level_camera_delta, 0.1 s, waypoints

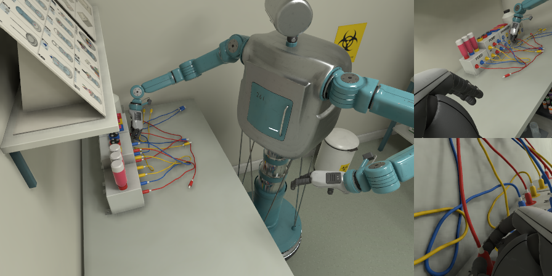R -378 943 1158, -47 88 0, 39 20 -90, 0, tips 20 37 105, 19 58 108, 7 45 62. L 334 727 627, -9 92 37, 98 15 -14, 96, tips 15 12 123, 21 -106 124, 4 -106 125. Base. Camera 978, 0 64 77, 100 0 0

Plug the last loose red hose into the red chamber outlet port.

R497499498501501499500t500503499i501496499m500500500 L500500500499499500500 B500500500
